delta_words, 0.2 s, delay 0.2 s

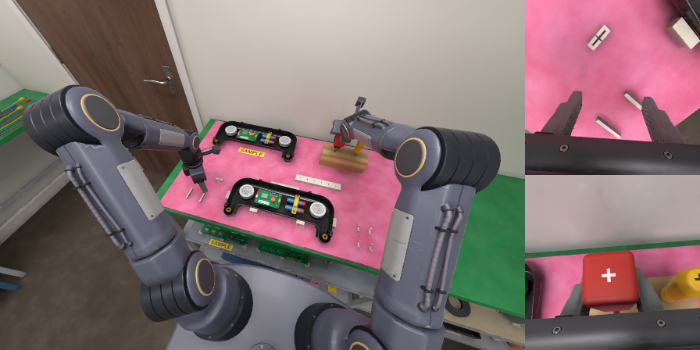R 322 529 619, 20 71 68, 96 0 -28, 42. L -240 652 460, 0 100 0, 37 0 -93, 69. Base. Camera 716, 0 80 61, 100 0 0

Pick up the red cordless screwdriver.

R left 1 up 43 tipaway 0 close 11 L right 0 B500500500
